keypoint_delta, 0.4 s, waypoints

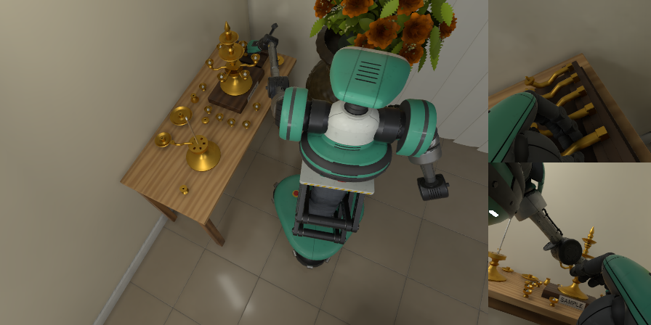R 394 1142 772, -81 59 -4, -56 -74 36, 96, tips 15 -12 123, 21 106 124, 4 106 125, -13 107 122, -28 104 102. L -46 1262 1335, 2 96 28, 91 9 -41, 8, tips 15 -35 124, 24 -58 125, 7 -57 125, -10 -40 66, -21 -39 59. Base. Camera 2022, -8 89 44, 100 9 0

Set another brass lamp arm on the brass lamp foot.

R500500500 L500493500493499504507500497t502481493i498509496m499510495r500500495l501500497
